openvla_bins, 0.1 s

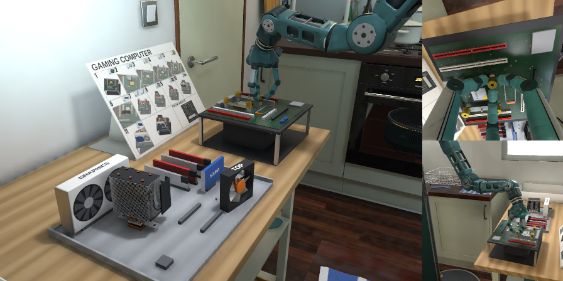R 156 -146 1174, 0 91 41, 32 39 -86, 21, tips 0 -19 153, 17 10 152, -16 9 153. Base. Camera 488, 0 -91 -41

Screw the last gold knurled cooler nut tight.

128 128 128 128 129 128 21 128 129 128 127 127 128 129 127 128 128 128 128
